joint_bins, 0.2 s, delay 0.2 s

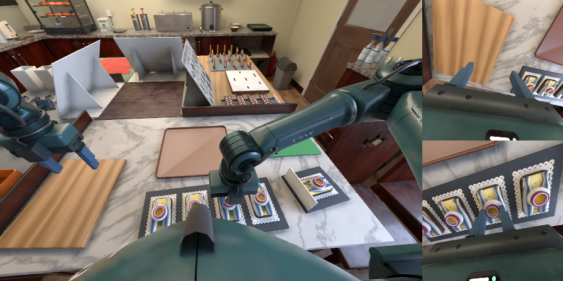R joints 98 27 -109 131 -95 74 102, 285 -68 51, -1 0 -100, 2 -100 0, 29. L joints 94 78 -85 123 -85 96 -131, 358 330 149, 1 -1 -100, 7 -100 1, 80. Torso joints 387. Base. Camera 110 -5 468, 70 -5 -71, -7 -100 0

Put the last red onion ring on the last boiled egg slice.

128 128 128 128 128 128 128 92 128 128 128 128 128 128 128 186 128 128 128 128
